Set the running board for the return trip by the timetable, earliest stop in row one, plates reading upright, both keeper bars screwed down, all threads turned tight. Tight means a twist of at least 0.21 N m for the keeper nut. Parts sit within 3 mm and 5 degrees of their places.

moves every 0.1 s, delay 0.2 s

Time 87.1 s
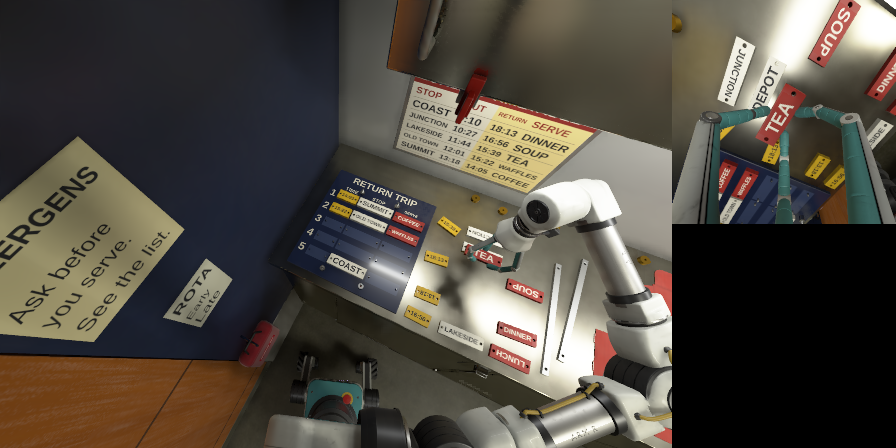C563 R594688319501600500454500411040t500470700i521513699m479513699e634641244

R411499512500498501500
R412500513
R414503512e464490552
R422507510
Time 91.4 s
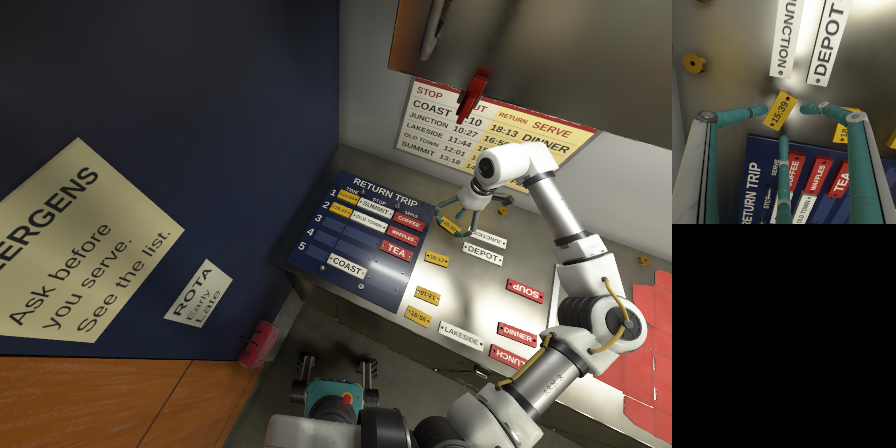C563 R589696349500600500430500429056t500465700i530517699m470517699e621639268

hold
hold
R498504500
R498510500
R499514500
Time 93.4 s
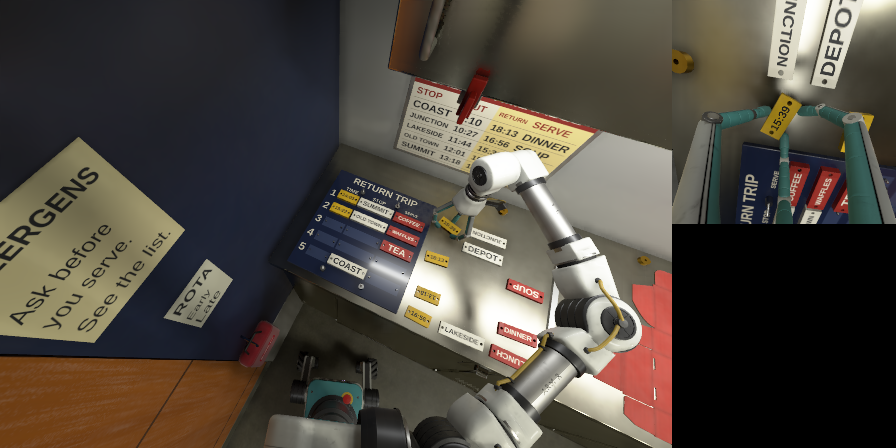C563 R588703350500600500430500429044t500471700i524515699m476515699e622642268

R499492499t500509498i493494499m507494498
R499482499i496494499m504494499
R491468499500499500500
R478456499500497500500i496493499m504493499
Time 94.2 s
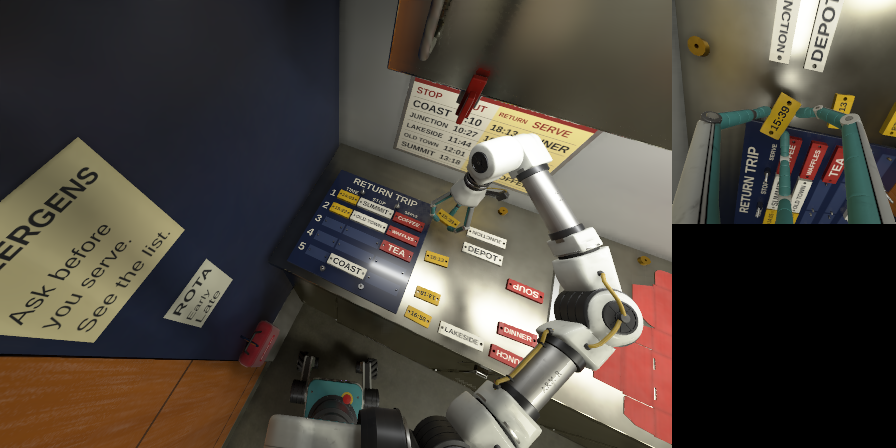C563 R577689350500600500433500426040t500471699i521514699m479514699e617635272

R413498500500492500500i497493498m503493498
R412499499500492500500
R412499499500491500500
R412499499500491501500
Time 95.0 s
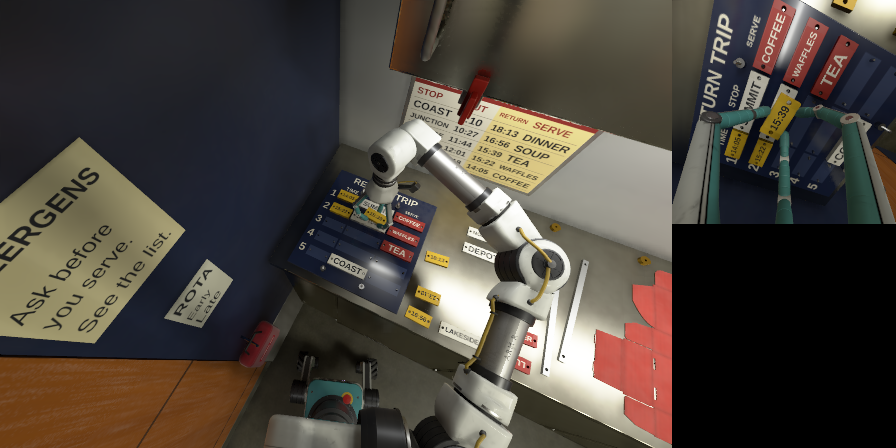C563 R520688350500600500449500414040t500471699i521513699m479513699e587631295

R433513499501494500500
R456520499501496501500
R479521499
R493514499500499501500
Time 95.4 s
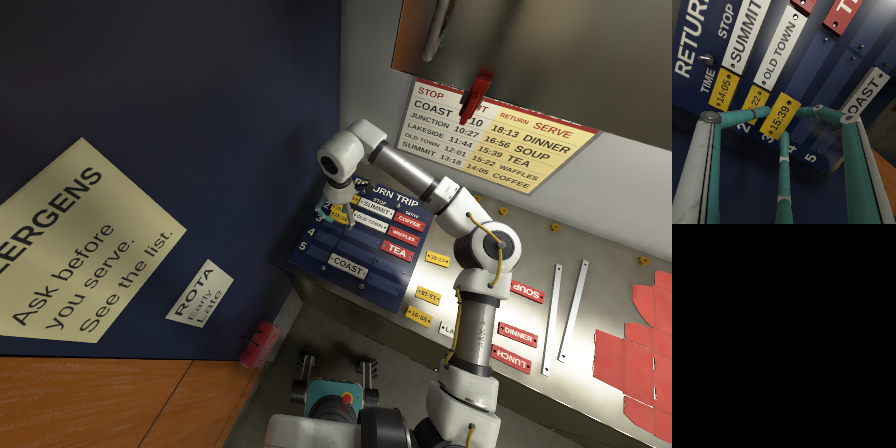C563 R496693350501600500456500410040t500471699i521513699m478513699e571631302

hold
hold
hold
hold
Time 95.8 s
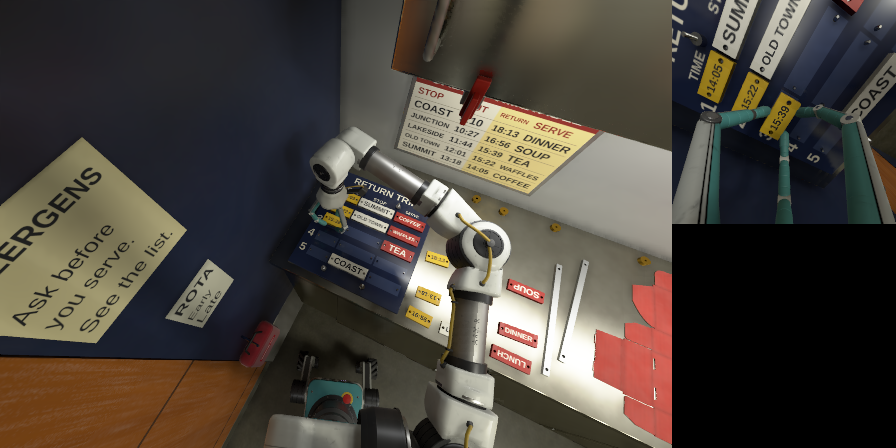C563 R495695350500600500456500410040t500471699i521513699m478513699e570633303

R499503499501500499500
R499506499502500498500
R499509499
R499509499
R499508499
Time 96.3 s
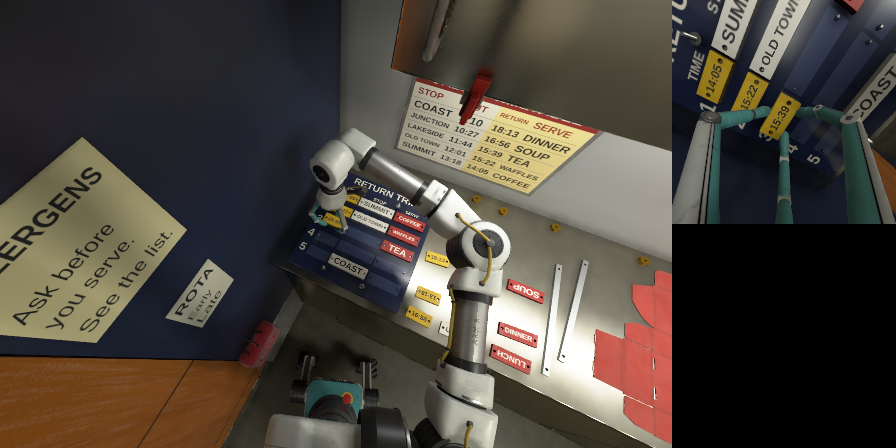C563 R495697350501600501456501410040t500471699i521513699m478513699e570634303

R499507499
hold
R499502499
hold
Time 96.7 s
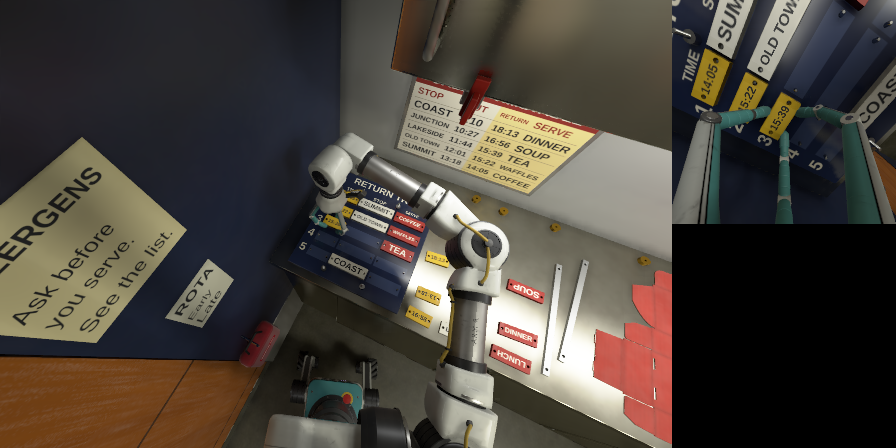C563 R495700350501600501456502410040t500471699i521513699m478513699e570635303

hold
Rt500505499i499496500m501497500
Rt500501500i500500501m500500501
Rt500499500i501500500m499501500
R499498499t500499500i502501500m498501500
R499490499t500498500i503501500m497501500
R502478498t500498500i503502500m496501500
R515467492t500496500i506503500m494503500
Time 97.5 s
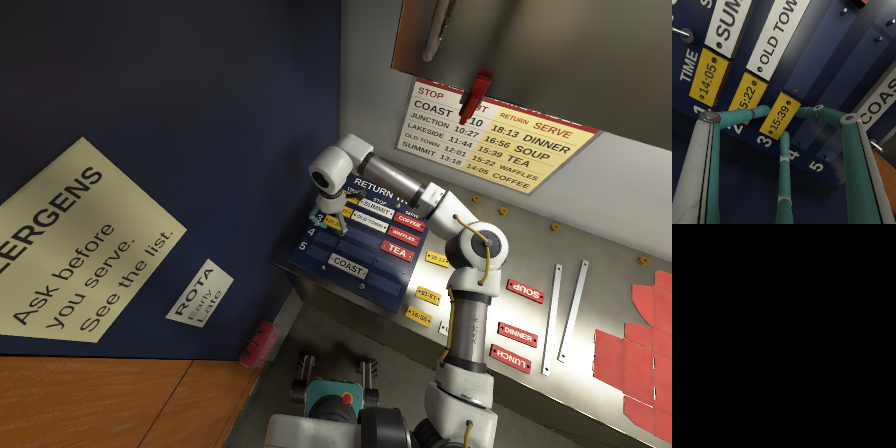C563 R495700350501600501456502410045t500468700i523515699m477514699e570635303

R532464486t500498500
R553473478t500499500i504501501m496502501
R567485473
R575494470i501500500
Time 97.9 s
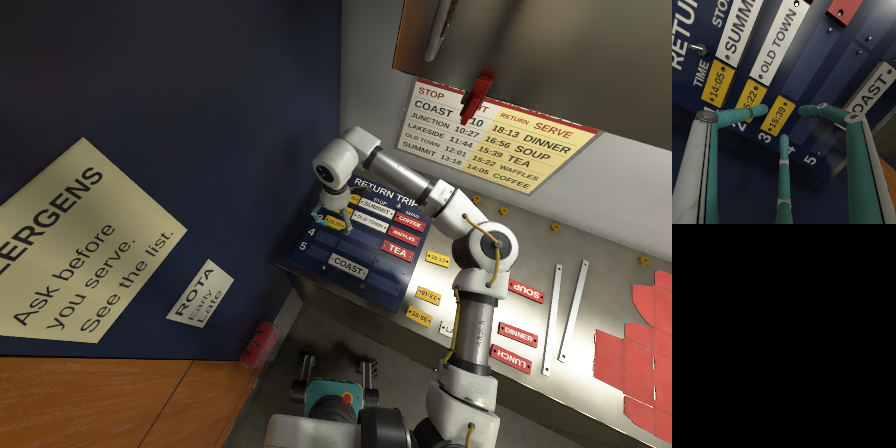C563 R505689347501600502456502410055t500465700i529517699m471517699e579630299

R577498469499500500500
R577499468e566507456
R577499468
R577499468
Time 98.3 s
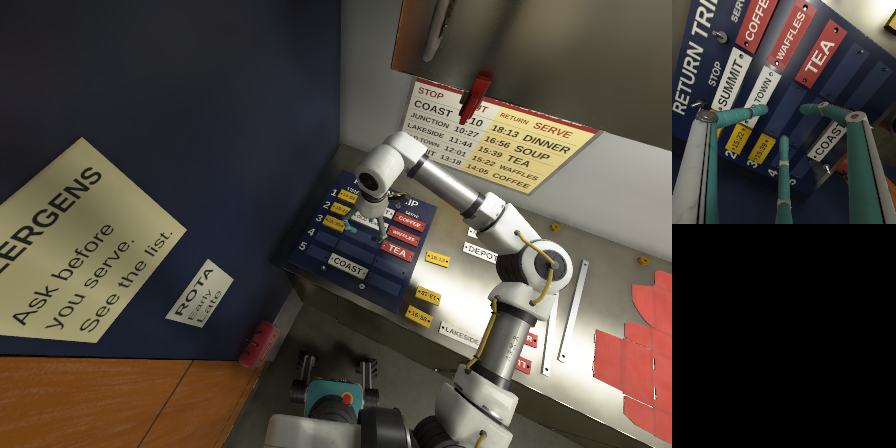C563 R527688338501600502456502410057t500465700i530517699m470518700e602632287

R577499468
R577499469
R577499469499500500500
R577499468e540514438
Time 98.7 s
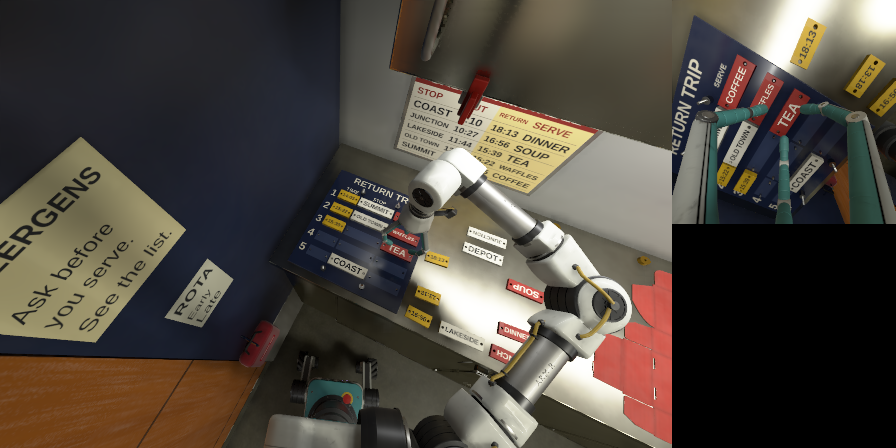C563 R553688328501600502456502410057t500465700i530517699m470518700e621636268

R577499468e535514437
R577499468e530515437
R577498469e525515438
R577498469
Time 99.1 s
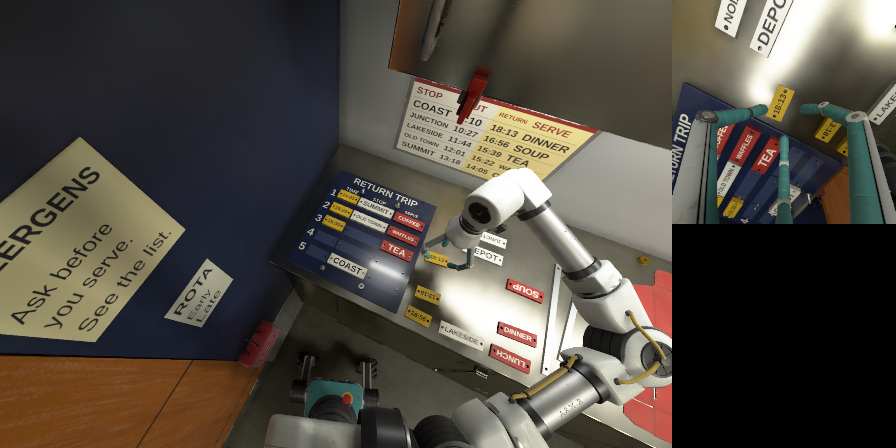C563 R583688316500600501456501410057t500465700i530517699m470518700e633640247

R577498468
R576499468
R576500469
R572505470499500500500
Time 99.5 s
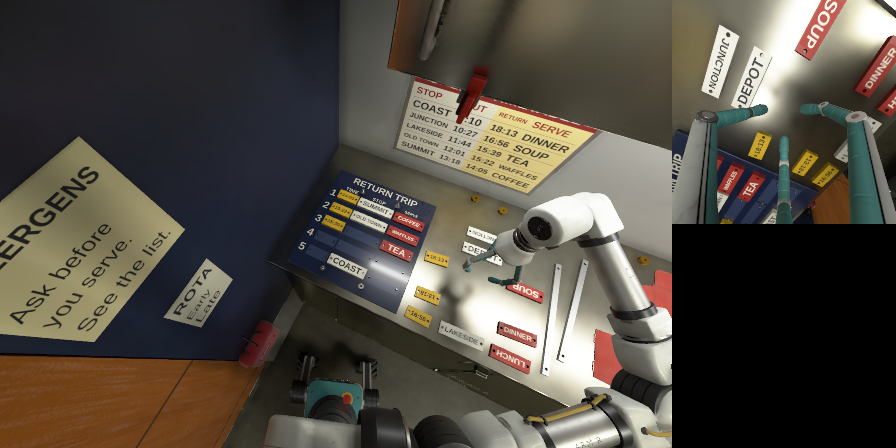C563 R606688308500600501456501410057t500465700i530517699m470518700e639646228

R565511473
R546519481
R525523489
R509518495
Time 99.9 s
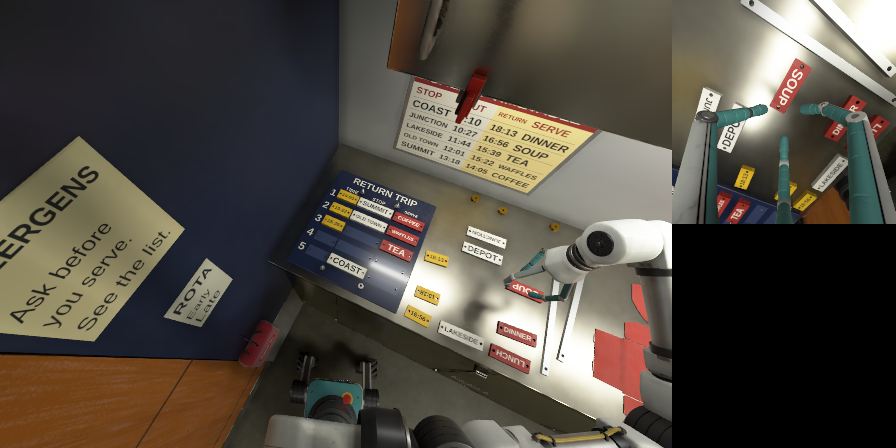C563 R630691299499600500456500410057t500465700i530517699m470518700e640650215

hold
hold
hold
hold
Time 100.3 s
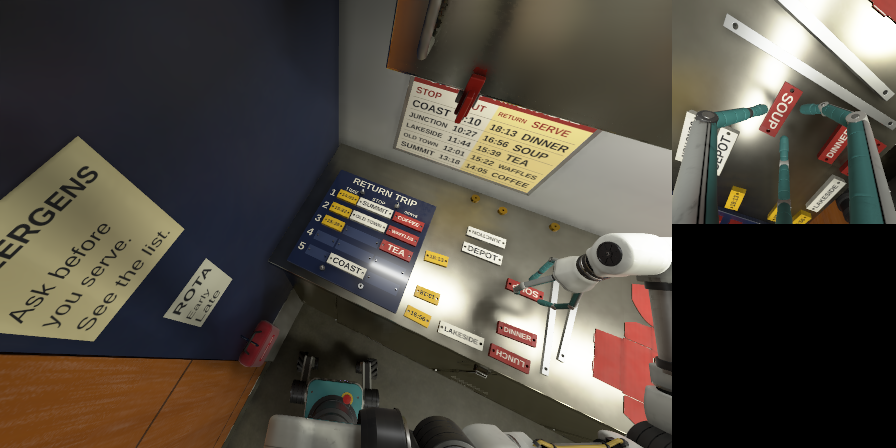C563 R634697297500600500456500410057t500465700i530517699m470518700e640651212

R499504500
R499509501
R499513501500500499500
R499514500
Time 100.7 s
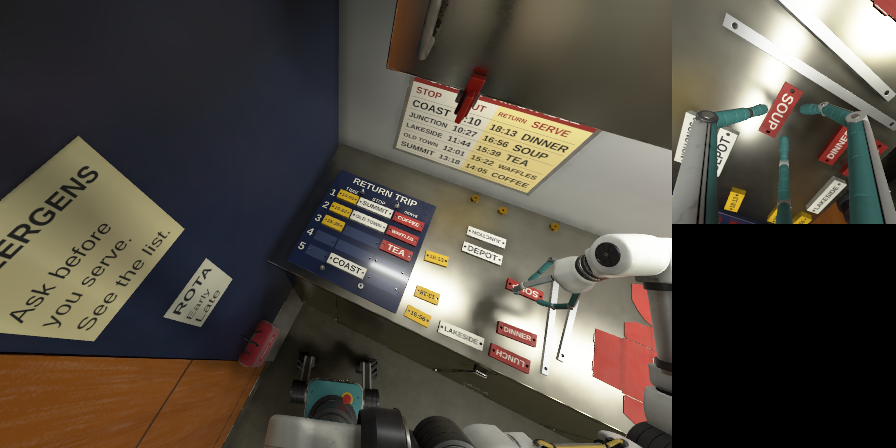C563 R634698297500600500456500410057t500465700i530517699m470518700e640652212

R499511499
R499507499
R499504499
hold
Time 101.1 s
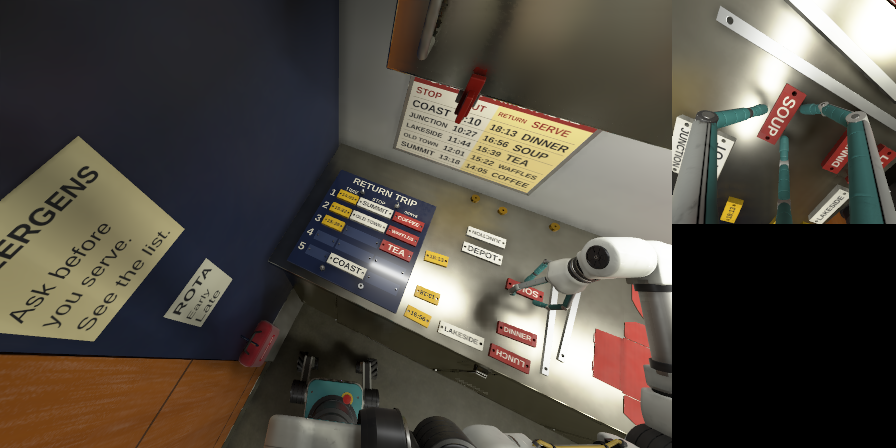C563 R634702297501600500456500410057t500465700i530517699m470518700e640652211

hold
hold
Rt500505500i496498500m504497500
hold
Rt500505500i496498500m504497500
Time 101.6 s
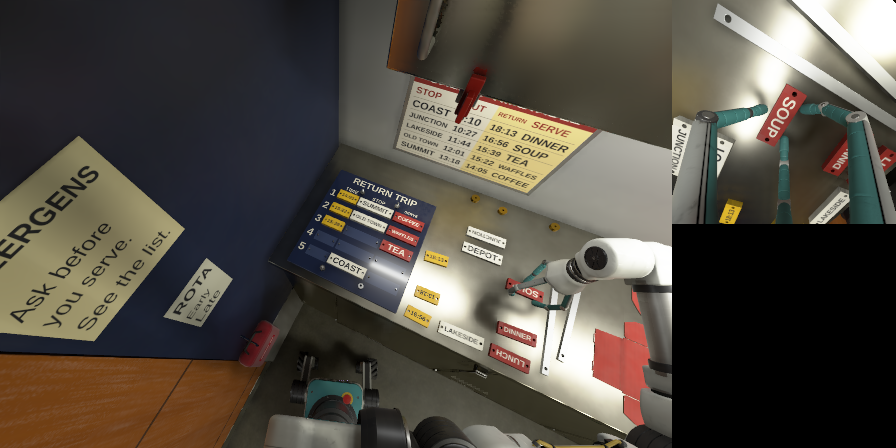C563 R634703297500600500456500410055t500467700i529517699m470517700e641652211

Rt500505500i496498500m504498500
Rt500501500i496497500m504498500
Rt500501500i500499500m501500500
Rt500506498i495496498m505496498
Rt500510497i492494497m509494497
R499493499i492494498m508494498
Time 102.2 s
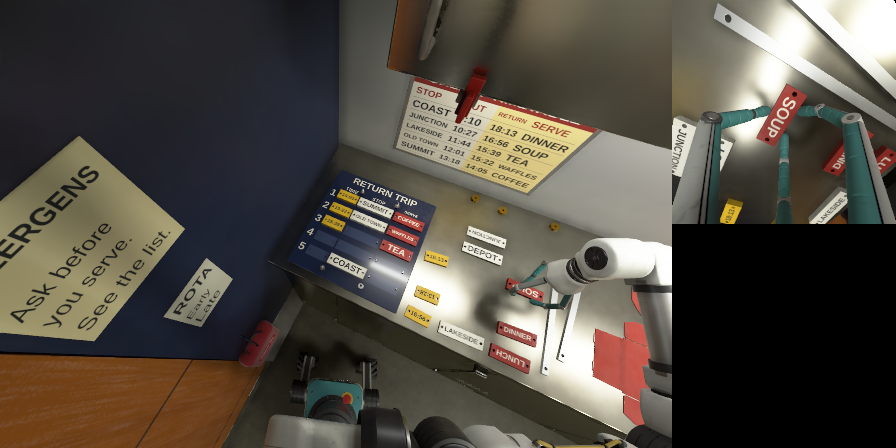C563 R634703297500600500456500410046t500470700i525515700m474515700e641652211

R499483499
R493469500500495500500i494493498m504494499
R483457502500486500500
R468457506500472500500
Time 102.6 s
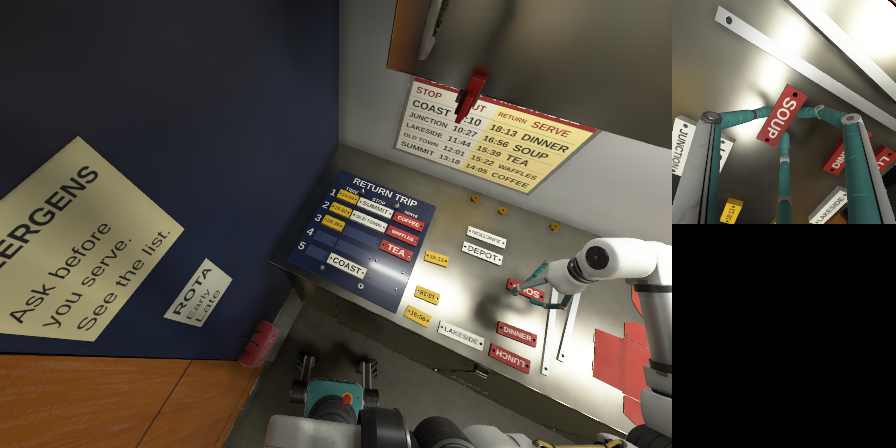C563 R634700297501600500457500410041t500472699i522515699m478515699e640652212

R451470510500456500500i496493499m504493499
R439486513499444500500
R433495514499438500500
R431498514500437500500e496488531
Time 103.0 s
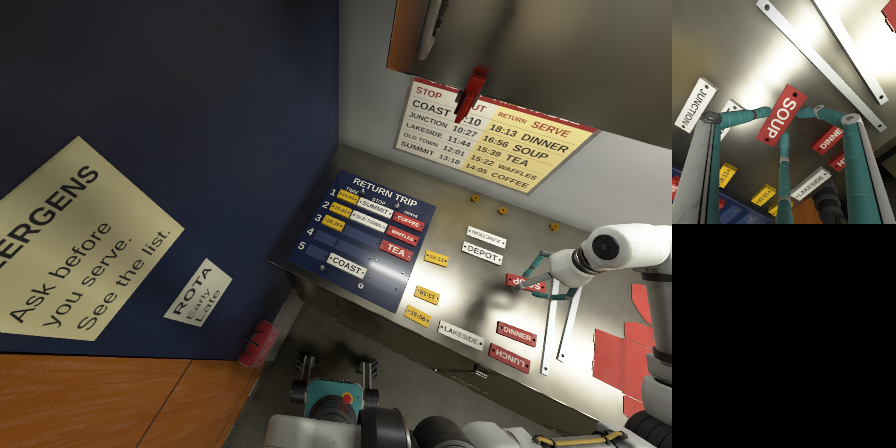C563 R623689300501600500491501400041t500472699i522514699m477514699e640649220

R431498514500436500500i497492498m503494498e495486531
R431498513500436501500
R430499513499436501500
R431500514499436501500m502494499
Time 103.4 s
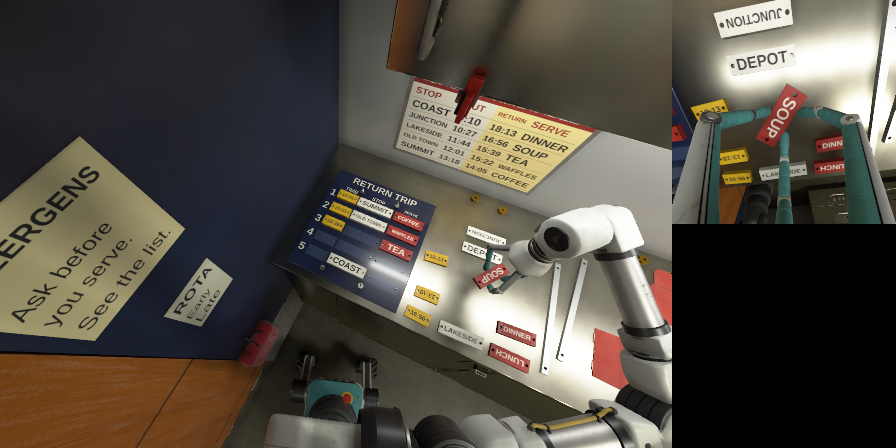C563 R601688305501600500561500421041t500471699i522514699m478514699e638645233

R431499514500436501500e483490547
R431499513500436501500e480490548
R431499513500436500500e478491548
R431499514500436500500m501493499e473493551
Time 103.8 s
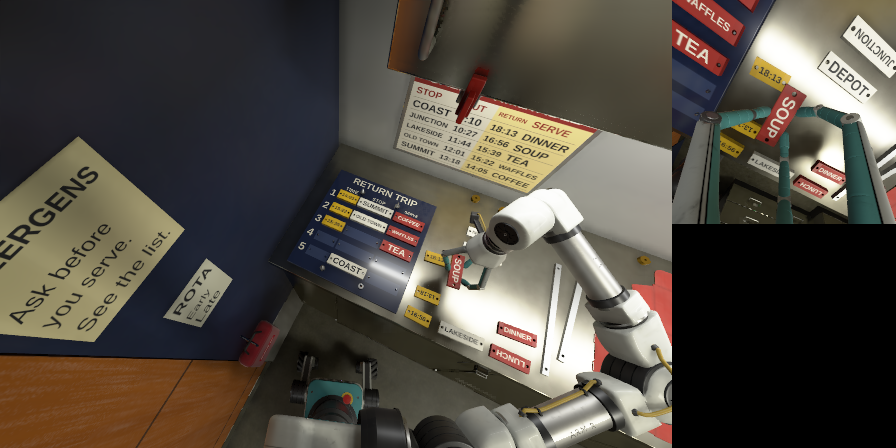C563 R578688310501600500599499484041t500471699i522513699m477514698e632640249

R430499514500436501500e469493551
R433502513500438501500
R437507512500442501500
R450514509500454500500
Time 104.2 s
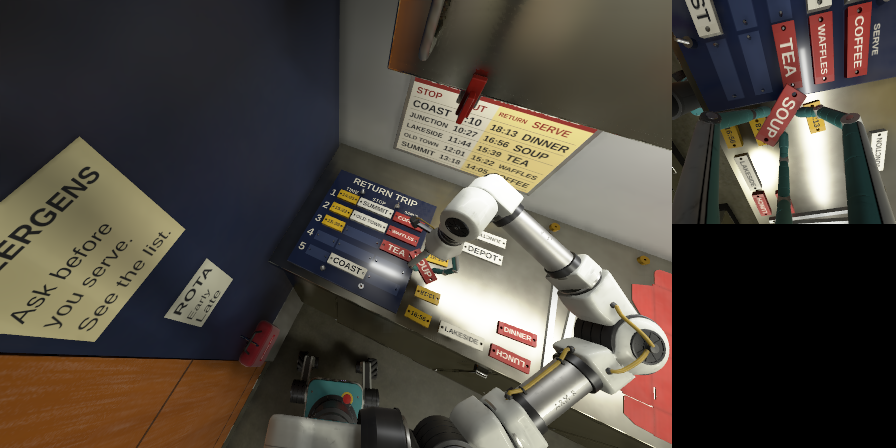C563 R552689315501600500578499563041t500471699i522513699m477513698e622638267

R467520506500470500500
R484519502500485500500
R494513500500494501500
R498505499
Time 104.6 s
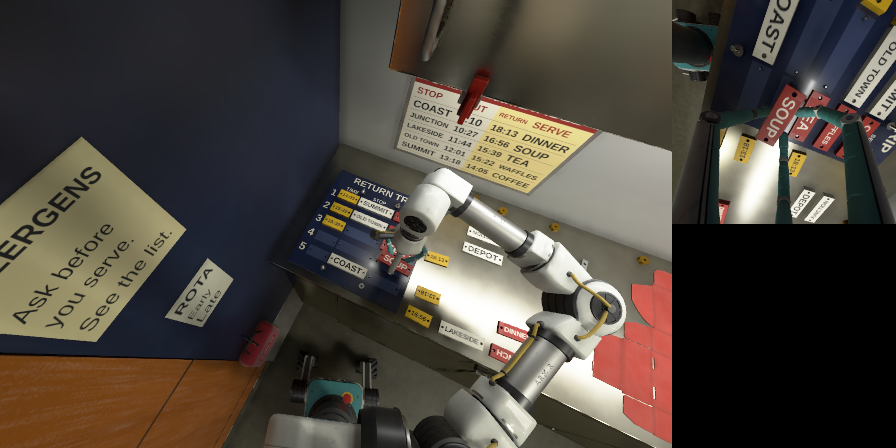C563 R540695318501600500545499589041t500471699i522513699m477513698e615640277

hold
hold
R499500499501499500500
R499502499
